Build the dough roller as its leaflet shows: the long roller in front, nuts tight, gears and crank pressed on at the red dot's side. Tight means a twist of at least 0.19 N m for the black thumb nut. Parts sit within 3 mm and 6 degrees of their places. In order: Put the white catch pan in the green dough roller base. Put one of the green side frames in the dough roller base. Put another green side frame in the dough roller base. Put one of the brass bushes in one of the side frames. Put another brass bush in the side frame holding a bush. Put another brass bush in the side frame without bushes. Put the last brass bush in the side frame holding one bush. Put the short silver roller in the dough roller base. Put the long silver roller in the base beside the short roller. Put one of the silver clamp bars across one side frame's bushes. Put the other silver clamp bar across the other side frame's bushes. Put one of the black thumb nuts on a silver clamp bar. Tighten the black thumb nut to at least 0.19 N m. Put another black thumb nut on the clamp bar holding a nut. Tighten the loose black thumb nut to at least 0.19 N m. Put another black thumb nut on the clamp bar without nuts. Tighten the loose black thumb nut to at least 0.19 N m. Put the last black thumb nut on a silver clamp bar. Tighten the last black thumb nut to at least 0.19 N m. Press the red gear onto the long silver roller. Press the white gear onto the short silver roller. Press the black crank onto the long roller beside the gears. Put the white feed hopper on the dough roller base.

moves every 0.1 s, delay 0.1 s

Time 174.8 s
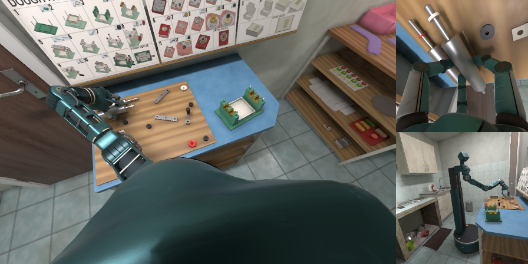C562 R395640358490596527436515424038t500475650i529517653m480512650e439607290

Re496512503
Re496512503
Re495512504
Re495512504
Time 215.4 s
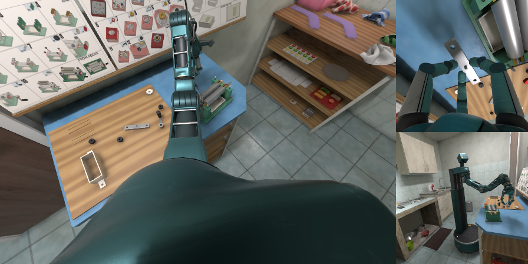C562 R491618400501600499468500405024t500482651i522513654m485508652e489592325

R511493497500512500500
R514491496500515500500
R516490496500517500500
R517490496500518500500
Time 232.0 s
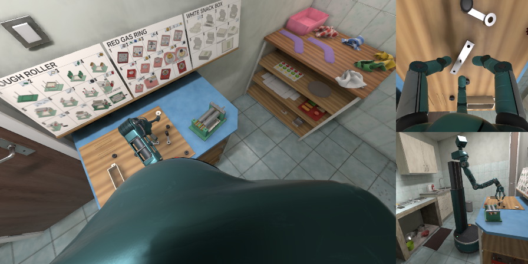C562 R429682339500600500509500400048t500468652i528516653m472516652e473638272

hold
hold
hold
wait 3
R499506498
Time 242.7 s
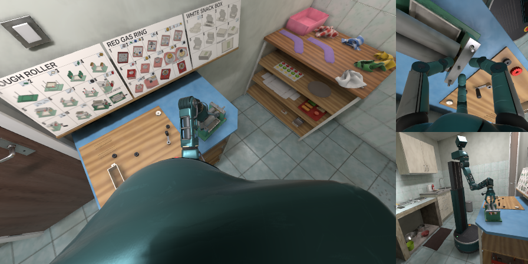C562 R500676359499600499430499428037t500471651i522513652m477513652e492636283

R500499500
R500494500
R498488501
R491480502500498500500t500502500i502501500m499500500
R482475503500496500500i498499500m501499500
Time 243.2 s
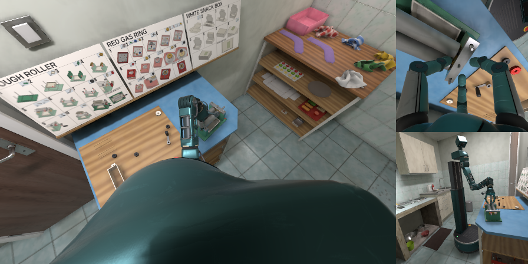C562 R500673358499600499430499428041t500468652i523513652m476514652e492636284

R476474504500495500500t500505500m503499500
R474479504500494500500t500505500
R473491505500494500500t500505500
R472503505500494500500t500502499i497498499m502499499
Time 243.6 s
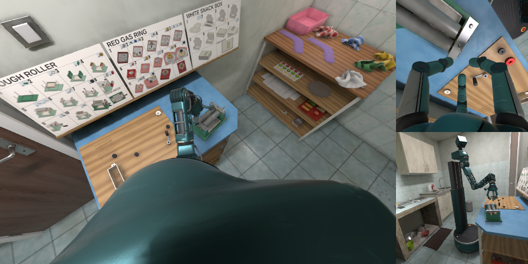C562 R491664360499600500435499424035t500472652i521512652m478513652e488634288

R472511505500494500500t500506498i491495497m509495497
R473514504500494500500t500501500i499499500m501499500
R475515504500495500500t500505499i495497498m505497498
R476515504500495501500t500498501i505503502m495503502
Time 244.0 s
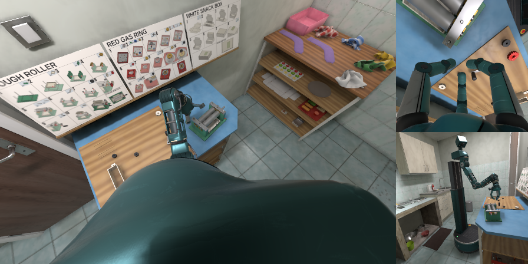C562 R480667362500600499442499419023t500477651i516509651m483510650e484633288

R476515504501495501500t500498501
R476515504501495500500
R476515504501495500500m498501501
R475515504500495500500
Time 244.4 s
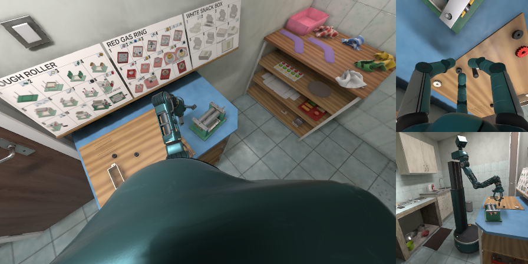C562 R470673364500600500448500415031t500476652i520512652m479512652e480632288

R476515504500495500500
R476514504501495500500
R477514504501495500500
R477514504501495501500
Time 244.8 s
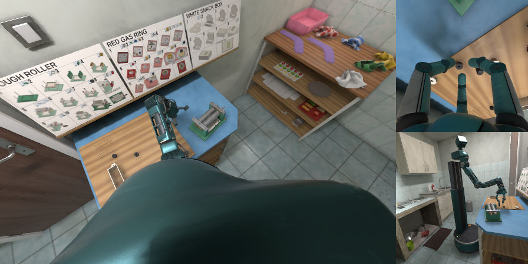C562 R460679365500600500454500411032t500476652i521512653m479512653e476631289

R480512504500496501500
R485509503500497500500
R492505501
hold
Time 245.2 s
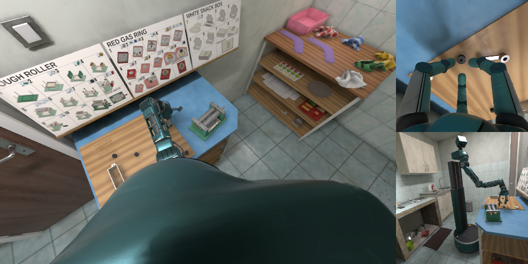C562 R451685367500600500460500408032t500476652i521512653m479512653e472628291

R500500500
hold
hold
hold
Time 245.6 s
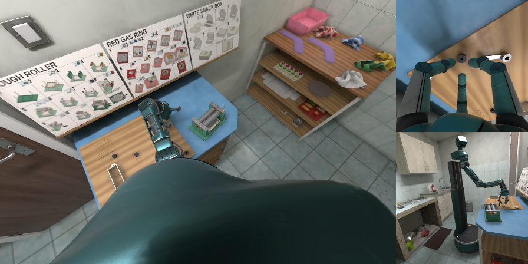C562 R451685367500600500460500408032t500476652i521512653m479512653e472629291

hold
R500505500
R500511500
R500519500500500501500
R500524500
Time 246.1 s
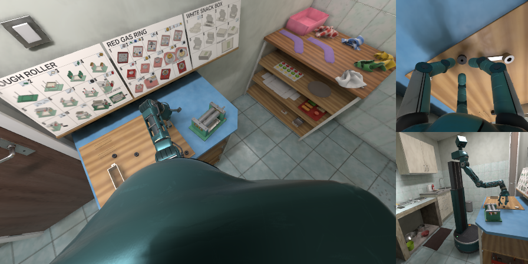C562 R451688367500600500460500408032t500476652i521512653m479512653e472628291

R501521500
R501514500
R500507500
hold
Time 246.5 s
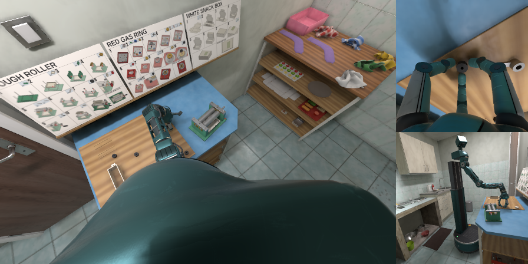C562 R451695367499600500460500408032t500476652i521512653m479512653e472628292

hold
Rt500502500i497499500m503498500
Rt500508500i493496500m507496500
Rt500512500i490494500m510494500
Rt500503499i495497498m505497498
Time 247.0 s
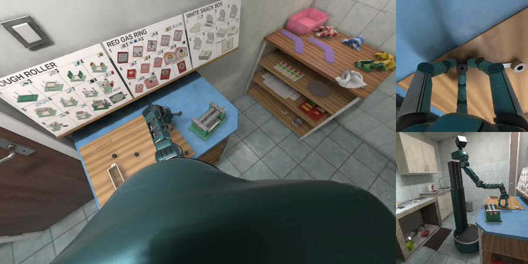C562 R451696367499600500460500408023t500480652i517510653m483510653e472628292

Rt500507496i489494494m510494494
Rt500511493i484491489m516491489
Rt500512494m516491491
hold
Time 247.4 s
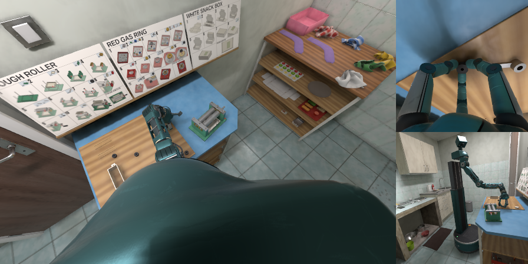C562 R451696367499600500460500408019t500483652i515509652m485509652e472628292

Rm515492492
hold
hold
R500494500
R501487500
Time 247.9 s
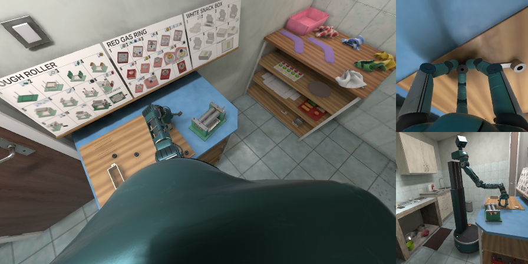C562 R451696367499600500460500408018t500483651i515509652m485509652e472628292

R504480500
R508476500
R514477501500499500500
R520481500
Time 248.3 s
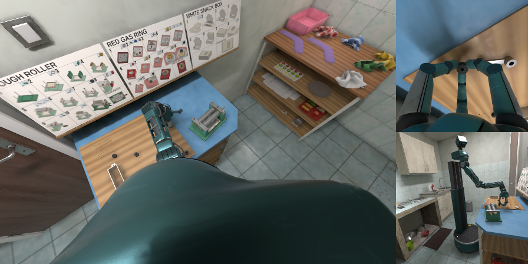C562 R453688367499600500460500409018t500483651i515509652m485509652e474629291

R524484500
R523484501
R523484501500499499500
R523484500
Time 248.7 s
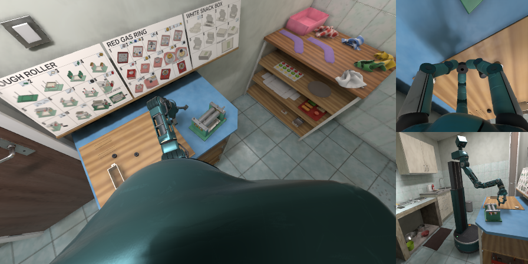C562 R461681367499600501460500408018t500483651i515509652m485509652e478631289

R523484500
R523483500
R523484500500499500500
R524484501
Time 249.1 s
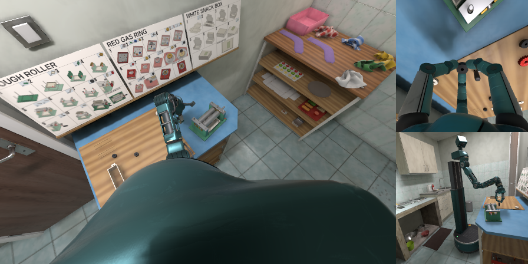C562 R471674367500600501461500408018t500483651i515509652m485509652e482632289

R523484501
R523483500
R524483500500499500500
R526485500
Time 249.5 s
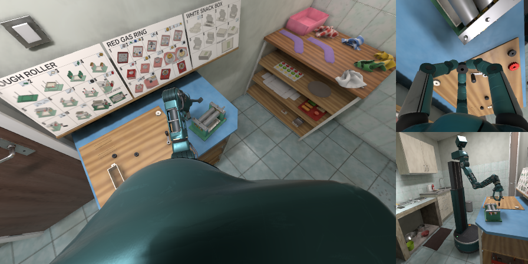C562 R480667367500600501462501407018t500483651i515509652m485509652e486632290

R526492501499499500500
R525501501
R517509501
R508513500
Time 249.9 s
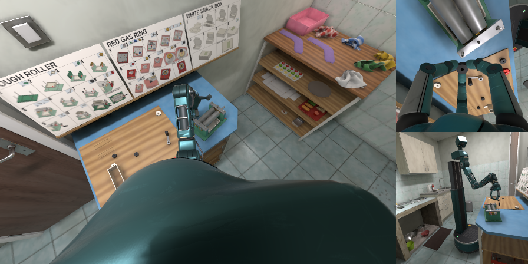C562 R492664368500600500463500407018t500483651i515509652m485509652e491632290

R502509499
hold
R500500500501500500500
hold
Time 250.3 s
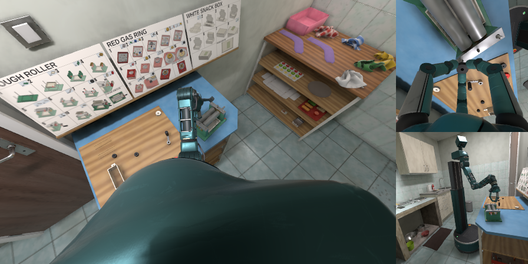C562 R493667367500600500463500407018t500483651i515509652m485509652e491633289

hold
hold
hold
R500500501500499500500
R500501502500499499500
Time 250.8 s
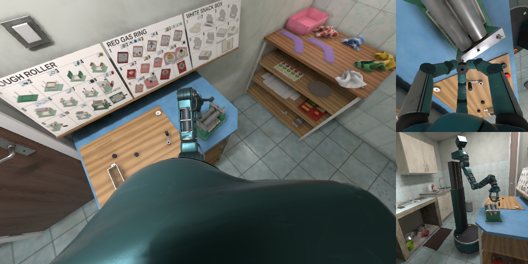C562 R493667368500600500464500407018t500483651i515509652m485509652e491633289

R500502502
R500504500
R500504499
R500504499i485490492
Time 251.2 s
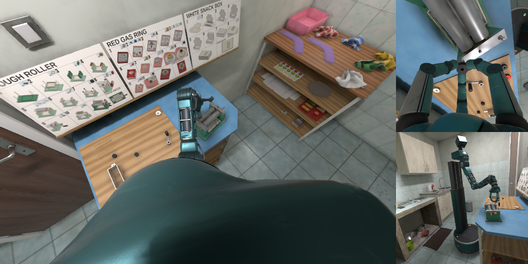C562 R493669368500600500464501407018t500483651i515509652m485509652e491633289

R500503500
R500503500
R500502500
hold
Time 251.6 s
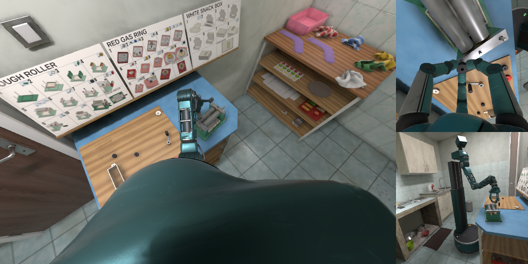C562 R493670368500600500464501407018t500483651i515509652m485509652e491633289

hold
hold
R500503500
R500505500
R500506500i485490491
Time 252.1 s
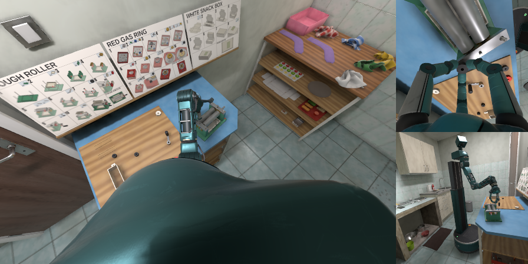C562 R493671368500600500464501407018t500483651i515509652m485509652e491633289

R500505500i485490491
Ri485490491
Ri485490491
Ri485490492
Ri485490492m515492492
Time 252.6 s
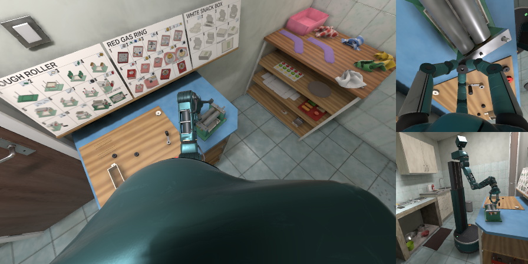C562 R493672368500600501464501407018t500483651i515509652m485509652e491634288

R501502501500503500500t500513493i482488489m518490490
R501502500500517500500t500520488i474483481m526485482
R500501500500532500500t500521488i472483480m527485481
R500501501499540500500i473483480m528484480
R500501501500540500500t500516492i479487487m522488487
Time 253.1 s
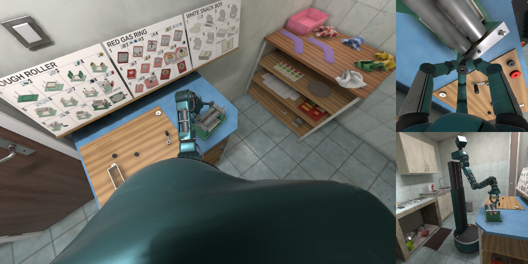C562 R493672368500600501445501417017t500483651i515508651m485509651e490633290

R500501501500526499500t500505498i492495497m508496497
Rt500499500i499500500m499500500
Rt500499500i501500500m499501500
R500502501500500500500t500498500m498501500
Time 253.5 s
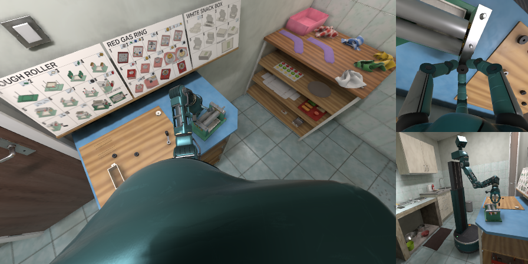C561 R493672368501600500418501443020t500482651i516509652m484509652e487630295

Rt500498500i501501499m498501500
R500501500t500497500i502501499m497501500
Rt500498500i502501499
hold
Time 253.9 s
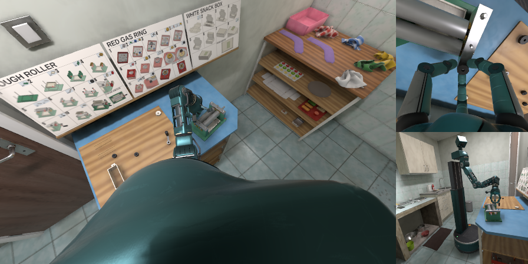C562 R493673368501600500418501443026t500479651i518511651m481511652e487630294

Rt500499500i502501500m499501500
R500498500t500498501i502501501m499501500
R499493500t500497501
R498487500m499501500
R496487501
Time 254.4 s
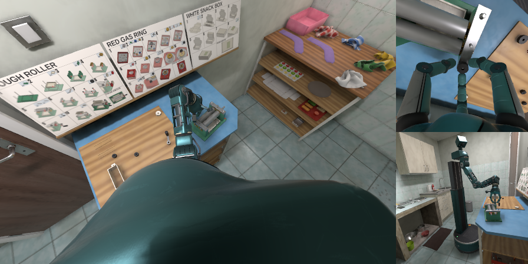C562 R493671368501600500418501443031t500476652i521512652m480512652e487630294

R495491502t500502500i499499500m502499500
R493496503t500504500i496498500m503498500
R492499504t500504500
R491500504t500504500i496498500m503498500
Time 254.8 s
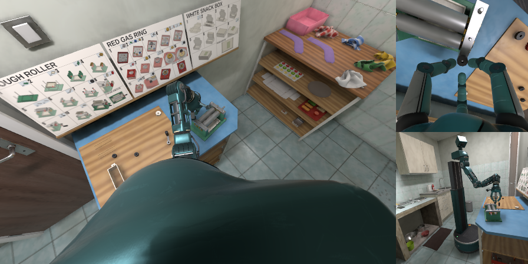C562 R491668369501600500418501443027t500479652i519511652m481511652e486628296

R492500504t500504500i496498500m503498500
R493501503t500504500i496498500m503498500
R494502503500500501500t500504500i496498500m504498500
R496504502t500504500i496498500m504498500
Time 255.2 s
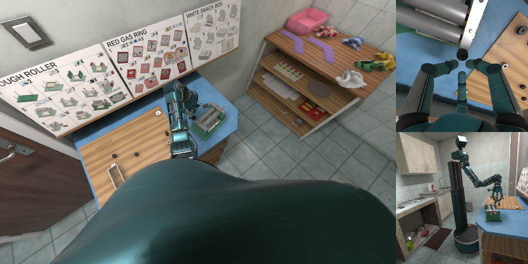C562 R488668370501600500418501443017t500484652i514508652m484509652e485627297

R498507501t500504500i496498500m504498500
R499508500t500504500i496498500m504498500
R500507500t500504500i496498500m504498500
Rt500504500i496498500m504498500
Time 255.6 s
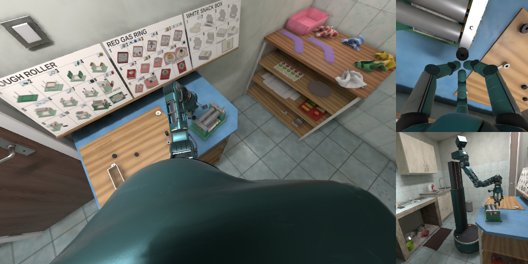C562 R487670371500600500418500443007t500489652i510506652m489506652e484627297

R501501500t500504500i496498500m504498500
Rt500504500i496497500m504498500
Rt500504500m504498500
Rt500503499i496498498m503498498
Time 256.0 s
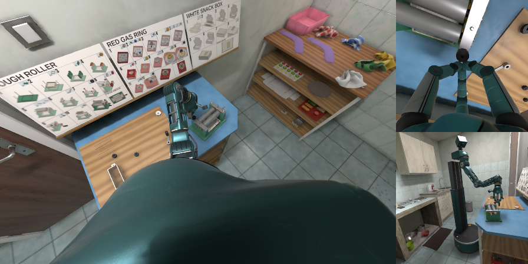C562 R487671371500600500418500443000t500492653i507504654m492505653e484627297

Rt500505497i493496496m506497496
hold
Rt500505498
R500500499m506497498
R503499497
R507499498
R512499507
R517500514t500508496i489494494m510494494
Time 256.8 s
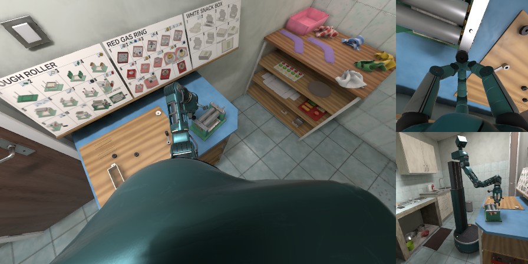C562 R488671370500600500418500443000t500493653i507504653m493504653e485628297

R524500505500501499500t500516491i479488486m520489486
R529501489499501499500t500524484i471483476m529483476
R525503475t500526483i471483474m530483474
R515504468
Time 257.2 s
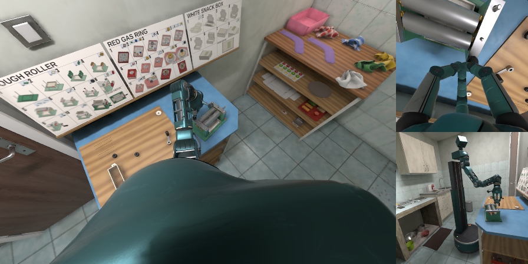C562 R496670372500600501417501444000t500493653i504502652m494504653e489627297

R495502474t500525483
R476502483
R467503495t500524483i471483474m528484475
R468504505t500519488i477487482m522488483
